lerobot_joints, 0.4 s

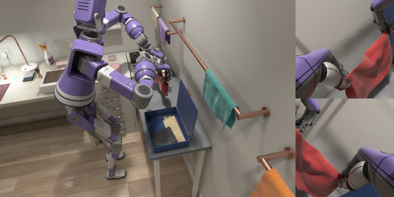R joints 86 41 -79 129 24 -85 62, 473 -67 971, 22 -11 -97, 93 32 17, 0, tips 15 37 125, 21 50 125, 4 48 126, -12 47 122. L joints 120 56 -120 125 37 -41 79, 465 119 943, 2 -17 -98, -94 32 -8, 0, tips 14 -40 126, 22 -52 126, 4 -51 127, -12 -47 121. Torso joints 460. Base. Camera 232 -1134 1757, 8 75 -65, 99 -16 -6
{"right_j1.pos": 86.2, "right_j2.pos": 41.4, "right_j3.pos": -78.9, "right_j4.pos": 129.2, "right_j5.pos": 24.3, "right_j6.pos": -84.7, "right_j7.pos": 62.4, "right_grip.pos": 0, "right_thumb_x.pos": 15.2, "right_thumb_y.pos": 36.6, "right_thumb_z.pos": 125.4, "right_index_x.pos": 21.2, "right_index_y.pos": 49.7, "right_index_z.pos": 125.5, "right_middle_x.pos": 4.3, "right_middle_y.pos": 47.6, "right_middle_z.pos": 125.9, "right_ring_x.pos": -12.3, "right_ring_y.pos": 47.2, "right_ring_z.pos": 121.9, "left_j1.pos": 119.8, "left_j2.pos": 56.4, "left_j3.pos": -120.3, "left_j4.pos": 125.3, "left_j5.pos": 37.3, "left_j6.pos": -41.4, "left_j7.pos": 79.4, "left_grip.pos": 0, "left_thumb_x.pos": 14.4, "left_thumb_y.pos": -39.6, "left_thumb_z.pos": 126.3, "left_index_x.pos": 22.1, "left_index_y.pos": -52.2, "left_index_z.pos": 126.3, "left_middle_x.pos": 3.6, "left_middle_y.pos": -50.9, "left_middle_z.pos": 126.6, "left_ring_x.pos": -12.4, "left_ring_y.pos": -47.3, "left_ring_z.pos": 121.2, "t1.pos": 460.4, "forward.pos": 0.0, "left.pos": 0.0, "turn_left.pos": 0.0}

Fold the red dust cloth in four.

{"right_j1.pos": 81.6, "right_j2.pos": 42.7, "right_j3.pos": -77.3, "right_j4.pos": 128.2, "right_j5.pos": 20.8, "right_j6.pos": -81.1, "right_j7.pos": 69.0, "right_grip.pos": 0, "right_thumb_x.pos": 16.4, "right_thumb_y.pos": 49.7, "right_thumb_z.pos": 121.7, "right_index_x.pos": 20.8, "right_index_y.pos": 42.2, "right_index_z.pos": 122.6, "right_middle_x.pos": 3.9, "right_middle_y.pos": 43.7, "right_middle_z.pos": 124.5, "right_ring_x.pos": -12.3, "right_ring_y.pos": 47.2, "right_ring_z.pos": 121.9, "left_j1.pos": 116.0, "left_j2.pos": 54.8, "left_j3.pos": -117.2, "left_j4.pos": 129.1, "left_j5.pos": 25.8, "left_j6.pos": -56.0, "left_j7.pos": 89.3, "left_grip.pos": 0, "left_thumb_x.pos": 15.8, "left_thumb_y.pos": -55.8, "left_thumb_z.pos": 121.5, "left_index_x.pos": 20.4, "left_index_y.pos": -41.8, "left_index_z.pos": 122.4, "left_middle_x.pos": 4.3, "left_middle_y.pos": -45.8, "left_middle_z.pos": 124.2, "left_ring_x.pos": -12.4, "left_ring_y.pos": -47.6, "left_ring_z.pos": 121.1, "t1.pos": 460.4, "forward.pos": 0.0, "left.pos": -0.2, "turn_left.pos": 0.0}
